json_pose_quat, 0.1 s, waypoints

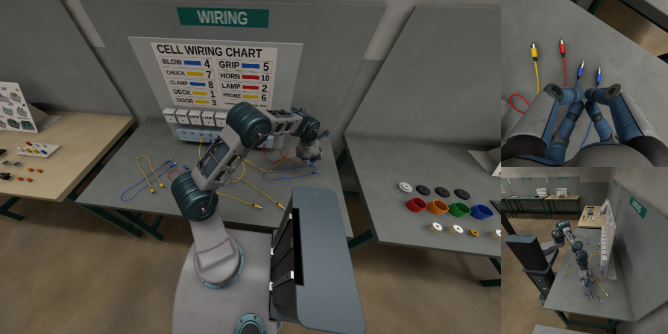R -279 -499 94, -30 -18 -94, 19 95 -25, 10, tips 0 -14 157, 14 0 158, 0 14 157, -14 0 158. Base. Head -83 52. Camera -51 88 737, 7 -62 -78, -99 -12 0
{"arm": {"position": [-0.279, -0.499, 0.094], "rotation": [0.139, -0.114, -0.978, 0.109], "gripper": 0.010, "thumb": [0.000, -0.014, 0.157], "index": [0.014, 0.000, 0.158], "middle": [0.000, 0.014, 0.157], "ring": [-0.014, 0.000, 0.158]}, "base": [0.000, 0.000, 0.000], "head": [-1.450, 0.902]}

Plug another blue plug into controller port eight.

{"arm": {"position": [-0.274, -0.462, 0.077], "rotation": [0.139, -0.148, -0.974, 0.104], "index": [0.014, 0.000, 0.157], "ring": [-0.014, 0.000, 0.157]}, "head": [-1.447, 0.901]}
